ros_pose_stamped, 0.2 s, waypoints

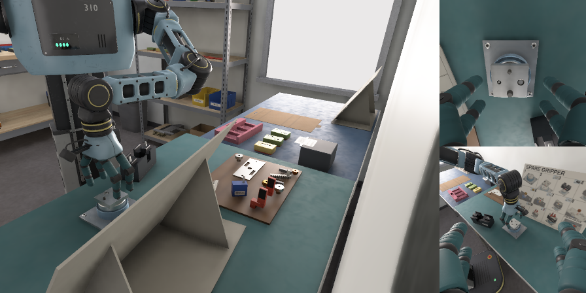R 326 -303 351, 30 83 -48, 93 -37 -6, 112, tips 19 -66 131, 19 66 131, -19 66 131, -19 -66 131. L 411 -39 80, 0 5 -100, -91 -41 -2, 76, tips 19 46 131, 19 -46 131, -19 -46 131, -19 45 131. Base. Camera 1032 -160 460, -74 52 -42, 56 83 4
right_pose: {position: {x: 0.3255, y: -0.3029, z: 0.3512}, orientation: {x: -0.719, y: -0.470, z: -0.409, w: 0.308}}
right_gripper: {position: 0.1117}
right_thumb: {thumb_x: 0.0186, thumb_y: -0.0658, thumb_z: 0.1312}
right_index: {index_x: 0.0186, index_y: 0.0657, index_z: 0.1312}
right_middle: {middle_x: -0.0186, middle_y: 0.0657, middle_z: 0.1312}
right_ring: {ring_x: -0.0186, ring_y: -0.0657, ring_z: 0.1312}
left_pose: {position: {x: 0.4113, y: -0.0386, z: 0.0804}, orientation: {x: -0.840, y: 0.543, z: 0.016, w: 0.021}}
left_gripper: {position: 0.0757}
left_thumb: {thumb_x: 0.0186, thumb_y: 0.0461, thumb_z: 0.1308}
left_index: {index_x: 0.0186, index_y: -0.0458, index_z: 0.1308}
left_middle: {middle_x: -0.0186, middle_y: -0.0458, middle_z: 0.1310}
left_ring: {ring_x: -0.0186, ring_y: 0.0455, ring_z: 0.1310}
base: {forward: 0.0000, left: 0.0000, turn_left: 0.000}

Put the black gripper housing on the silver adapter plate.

right_pose: {position: {x: 0.3251, y: -0.3021, z: 0.3515}, orientation: {x: -0.720, y: -0.469, z: -0.408, w: 0.308}}
left_pose: {position: {x: 0.3770, y: -0.0101, z: 0.1059}, orientation: {x: -0.858, y: 0.512, z: -0.045, w: 0.007}}
left_gripper: {position: 0.0765}
left_thumb: {thumb_x: 0.0186, thumb_y: 0.0464, thumb_z: 0.1308}
left_index: {index_x: 0.0186, index_y: -0.0465, index_z: 0.1308}
left_middle: {middle_x: -0.0186, middle_y: -0.0464, middle_z: 0.1310}
left_ring: {ring_x: -0.0186, ring_y: 0.0457, ring_z: 0.1309}
